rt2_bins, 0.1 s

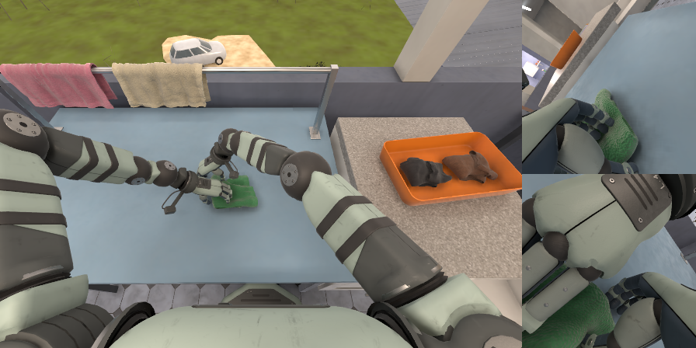R 517 167 821, 0 -9 -100, -8 99 -9, 46, tips 13 10 105, 18 68 105, 3 69 105, -10 70 102. L 434 143 827, 2 -11 -99, -9 99 -11, 52, tips 13 -8 104, 17 -72 106, 3 -72 106, -10 -72 102. Base. Head 0 57. Camera 124 3 1476, 54 0 -84, 0 -100 0

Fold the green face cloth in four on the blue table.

0 128 128 128 128 128 128 110 128 128 128 128 128 128 128 128 128 128 128 128 128 128 128 128 128 128 89 128 128 128 128 128 128 128 128 128 128 128 128 128 128 128 128 128
